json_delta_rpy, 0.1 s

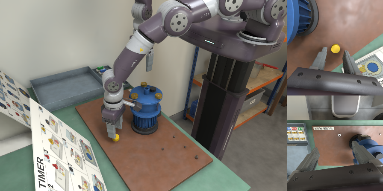R 316 -146 229, 0 0 -100, -19 98 0, 94. L 531 9 63, 0 0 -100, 81 58 1, 46. Base. Camera 784 547 639, -48 -67 -57, -83 56 3

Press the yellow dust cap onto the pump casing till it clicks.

{"right": {"position": {"x": 0.1, "y": 0.3, "z": -0.4}}, "left": {"position": {"x": 0.3, "y": 0.1, "z": 0.2}}}
